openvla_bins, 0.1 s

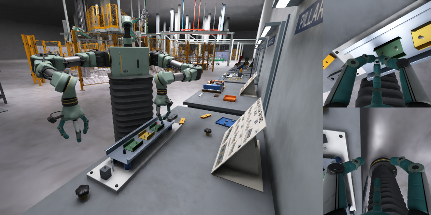R -388 128 713, 0 94 33, -62 -26 74, 69, tips 0 -42 147, 37 21 147, -37 21 146. L 1 64 952, 0 95 33, -44 29 -85, 11, tips 0 13 146, 12 -6 146, -12 -7 146. Base. Camera 492, 1 -94 -33

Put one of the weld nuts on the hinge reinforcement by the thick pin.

128 128 128 128 128 128 124 128 128 128 128 128 128 128 128 128 126 131 128 128 128 128 0 128 128 128 128 128 128 128 128 128 128 128 128
